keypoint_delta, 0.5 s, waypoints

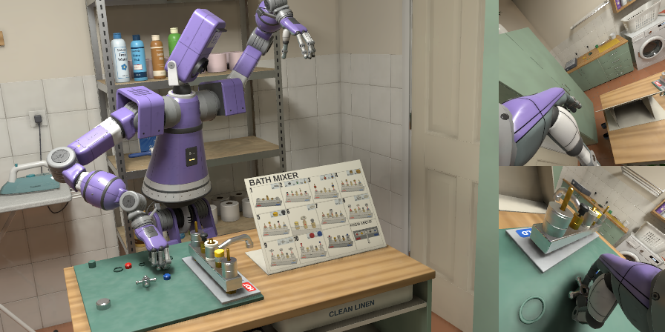R -320 686 1528, 0 100 0, 64 0 -77, 8, tips 17 30 106, 18 62 108, 6 44 71, -10 40 62. L 159 88 1953, 0 100 0, -65 0 76, 96, tips 15 12 123, 21 -106 124, 4 -106 125, -13 -107 122. Base. Camera 704, -2 24 97, 100 7 0

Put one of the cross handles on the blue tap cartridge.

R499476499506500496495501509t500504498i501493497m500500495r500501496 L500500500 B500500500
